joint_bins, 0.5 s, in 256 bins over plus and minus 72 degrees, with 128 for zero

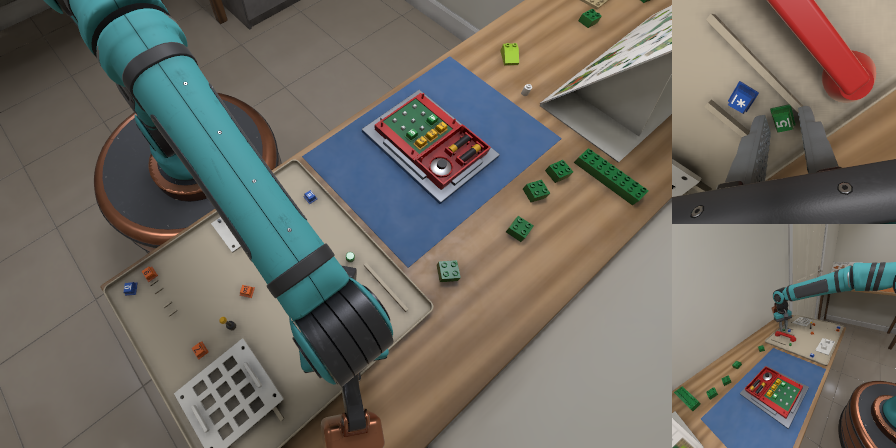R joints 17 19 90 0 71 28, 799 -224 25, -1 0 -100, 70 71 -1, 27. Camera 846 -274 646, -27 33 -91, 81 59 -3

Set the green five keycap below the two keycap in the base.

128 128 127 128 129 128 0
